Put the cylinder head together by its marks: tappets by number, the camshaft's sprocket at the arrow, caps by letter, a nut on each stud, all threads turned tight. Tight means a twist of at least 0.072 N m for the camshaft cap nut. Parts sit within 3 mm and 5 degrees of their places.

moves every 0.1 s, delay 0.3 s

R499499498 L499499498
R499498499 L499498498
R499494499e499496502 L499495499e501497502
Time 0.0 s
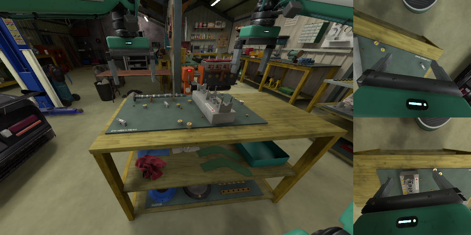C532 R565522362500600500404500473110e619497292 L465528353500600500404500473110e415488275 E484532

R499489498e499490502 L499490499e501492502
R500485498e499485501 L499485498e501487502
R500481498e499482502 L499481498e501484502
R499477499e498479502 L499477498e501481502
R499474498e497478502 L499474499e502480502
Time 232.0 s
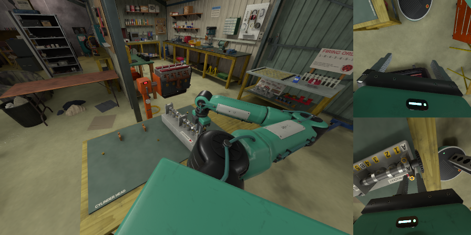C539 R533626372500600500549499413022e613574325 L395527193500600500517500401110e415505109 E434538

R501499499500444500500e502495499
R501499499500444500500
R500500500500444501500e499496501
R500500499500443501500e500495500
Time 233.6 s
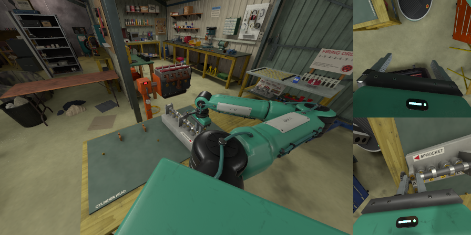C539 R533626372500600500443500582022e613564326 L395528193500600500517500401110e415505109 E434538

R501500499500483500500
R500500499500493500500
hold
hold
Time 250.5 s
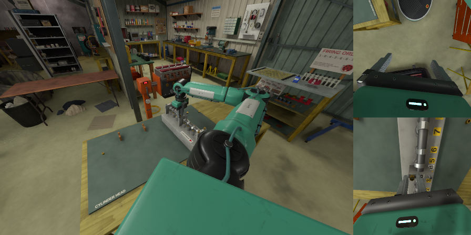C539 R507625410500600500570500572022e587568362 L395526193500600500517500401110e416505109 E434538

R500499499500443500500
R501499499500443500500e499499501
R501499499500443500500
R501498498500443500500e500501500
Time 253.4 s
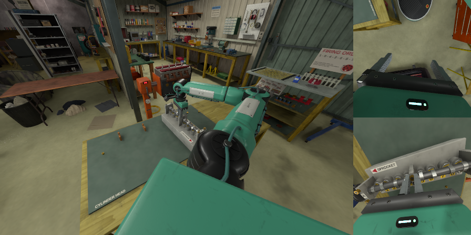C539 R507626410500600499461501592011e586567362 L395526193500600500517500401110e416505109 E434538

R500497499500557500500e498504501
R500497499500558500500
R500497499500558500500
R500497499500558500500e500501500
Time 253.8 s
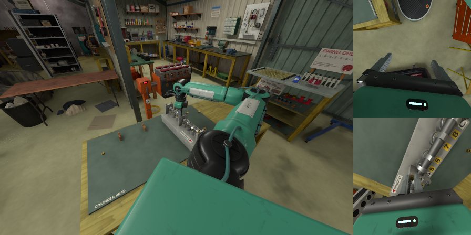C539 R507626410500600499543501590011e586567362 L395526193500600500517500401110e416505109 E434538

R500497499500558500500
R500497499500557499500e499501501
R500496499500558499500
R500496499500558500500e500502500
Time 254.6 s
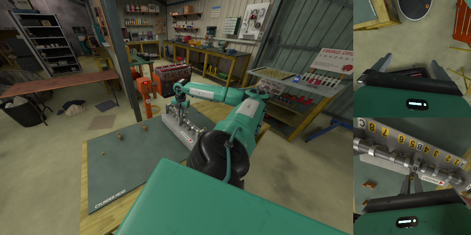C539 R507626409500600499586500449011e586568362 L395526193500600500517500401110e416505109 E434538

R500496499500543500500e499500501
R500496499500529500500e499500501
R500496499500518500511e499499501
R500496499500506500500e499499501
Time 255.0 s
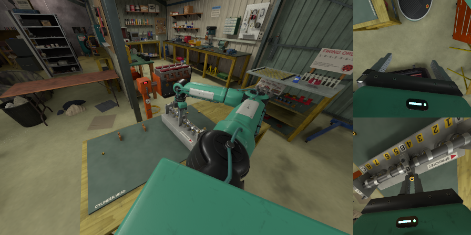C539 R507626409500600499533499406011e586569362 L395527193500600500517500401110e416505109 E434538

R501498498500494500500e500500500
R501500498500473500500
R501500499500454500500e499498501
R501499499501444500500
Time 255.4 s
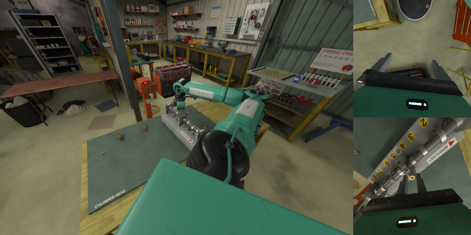C539 R506625410500600499506499400022e586569362 L395526193500600500517500401110e416505109 E434538

R501498499501443500500e500500500
R501498498500443500500
R500499499500443500500e500501500
R500499499500442500500
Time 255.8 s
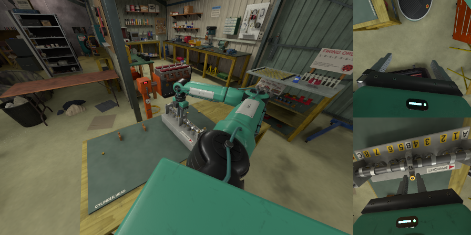C539 R507625410500600499558500418022e586568362 L395526193500600500517500401110e416505109 E434538

R501499499500442500500e500500500
R501499498500443500500
R501498499501443501500e500499500
R500498499500442501500
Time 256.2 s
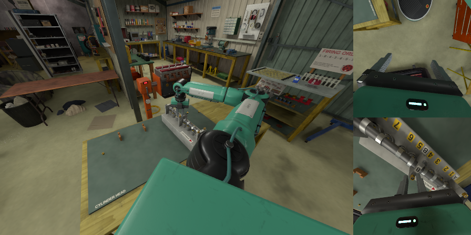C539 R507625410500600499600500497022e586568362 L395527193500600500517500401110e416505109 E434538

R500499499500442500500e499500501
R500499499500442500500
R501499498500442500500e500500500
R501498498500442500500
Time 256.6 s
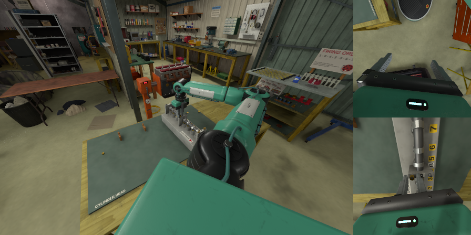C539 R507625410500600499570501572022e586567362 L395526193500600500517500401110e416505109 E434538

R501499498500442501500e501501499
R500499499500442501500
R500499499501443500500e499499501
R500498499501442500500
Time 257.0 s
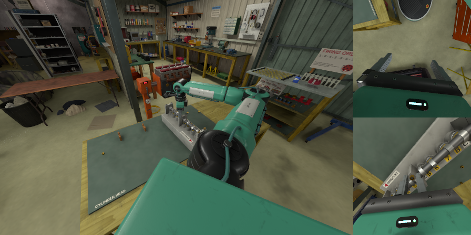C539 R507625410500600499493501600022e586567362 L395527193500600500517500401110e416505109 E434538

R501499499500442500500e500501500
R501498499500443500500
R501499499500442500500e499499501
R501499498500442500500
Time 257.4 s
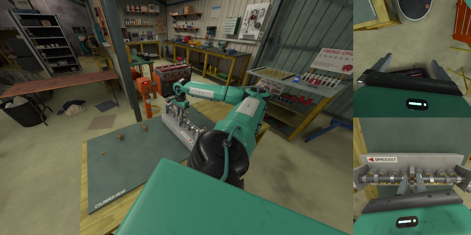C539 R507625410500600500422500562022e587566362 L395526193500600500517500401110e416505109 E434538

R500498499500444500500e500501500
R500499499500455500500
R500499499500468500478
R501500498500482500500
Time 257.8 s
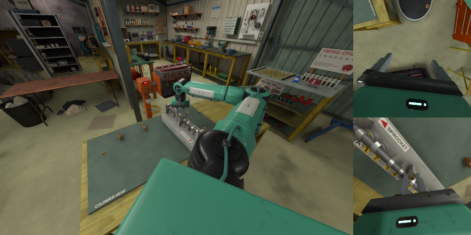C539 R507625410500600500400500494022e586566362 L395526193500600500517500401110e416505109 E434538

hold
hold
hold
hold
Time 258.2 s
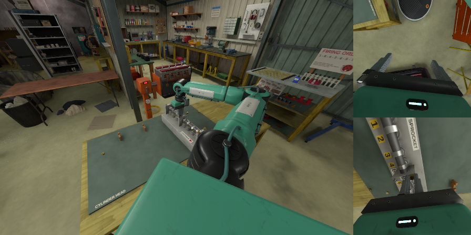C539 R507625410500600499415500447012e586566362 L395527193500600500517500401110e416505109 E434538

hold
R500499498500515500500
R500499498500532500500e500502500
R500499498500546500500
R500499498500554500500e500502500
R500499498500557500500
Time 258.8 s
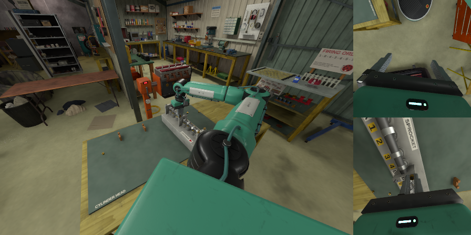C539 R507625410500600499409500459011e586566362 L395527193500600500517500401110e416505109 E434538

R500499498500558500500e500502500
R500499498500558500500
R500499498500558500500e498504501
R499499498500558500500
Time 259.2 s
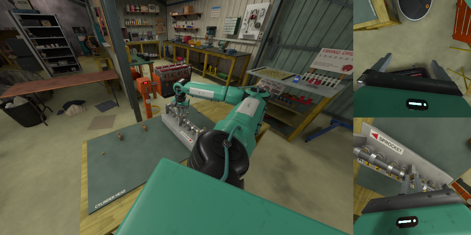C539 R507625410500600500406500534011e586566362 L395527193500600500517500401110e416505109 E434538

R499499498500559500500
R499499499500559501500e500501500
R499499499500558501500
R499499499500558500500e500503500
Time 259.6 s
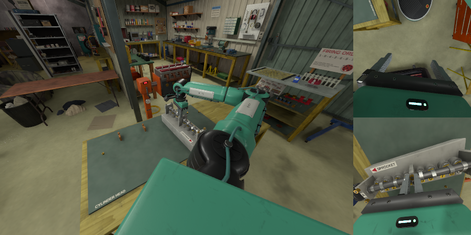C539 R507625410500600500462501592011e586567362 L395527193500600500517500401110e416505109 E434538

R499499499500558500500
R499499499500558500500
R499499499501558500500e500501500
R499499499501559500500
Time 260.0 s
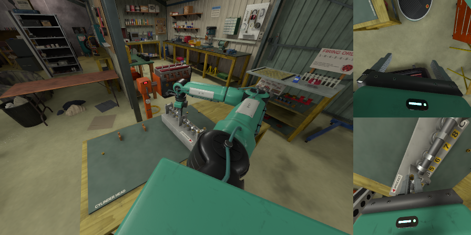C539 R507625410500600499542501591011e586567362 L395526193500600500517500401110e416505109 E434538

R499499500500558500500e500503500
R500499500500558500500
R500499500501558500500e500501500
R500499500501559500500
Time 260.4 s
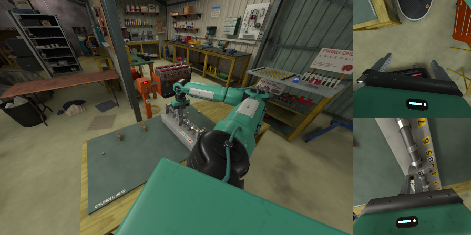C539 R507625410500600499596500529011e586568362 L395526193500600500517500401110e416505109 E434538

R500498500500558500500e500502500
R500498500500557500500
R500498500500557500500e500502500
R500498499500550500500
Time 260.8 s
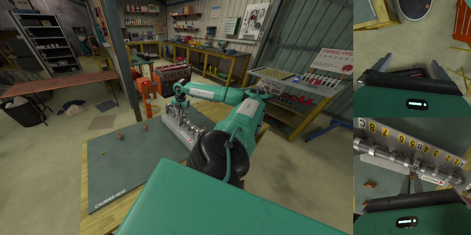C539 R507625410500600499586500449011e586568362 L395526193500600500517500401110e416505109 E434538

R501498499500542500500
R501498499500530500500e498503501
R501498499500518500511
R501498499500506500500
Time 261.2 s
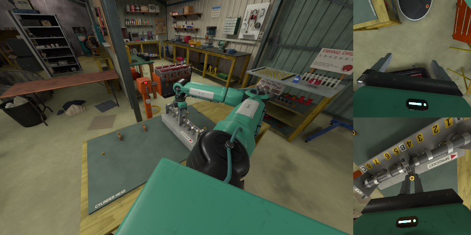C539 R507625410500600500527500404011e586569362 L395526193500600500517500401110e416505109 E434538

R501499499500494500500
R500499499500473500500
R500499499500454500500
R500499498500445500500e499499501
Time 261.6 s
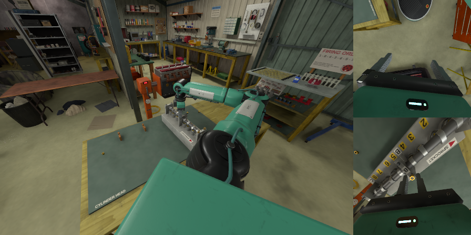C539 R507625410500600500506500400022e586569362 L395527193500600500517500401110e416505109 E434538

R501499498501442500500
R501499499501442500500e500501500
R501499499500442500500
R500498499500442500500e499499501
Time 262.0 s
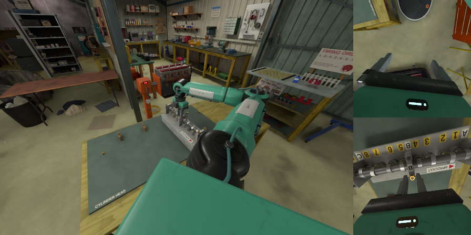C539 R507625410500600499565499424022e586568362 L395527193500600500517500401110e416505109 E434538

R500498499500442500500
R500499499500442500500e500501500
R501499498500443500500
R501499499500443501500
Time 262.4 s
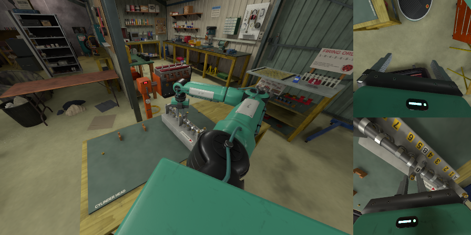C539 R507625410500600499600500498022e586568362 L395526193500600500517500401110e416505109 E434538

R501499499500442501500e500500500
R500498499501442501500
R500498498501443500500
R501499498500442500500e499498501
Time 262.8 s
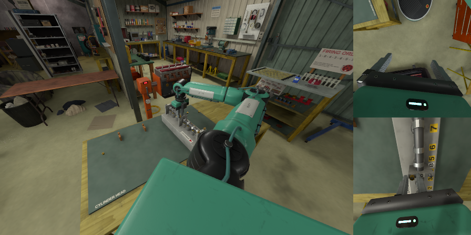C539 R507626410500600499570501572022e586567362 L395527193500600500517500401110e416505109 E434538

R501499499500442500500
R501499499500443500500e498503501
R500499498500443500500
R500499499500443500500
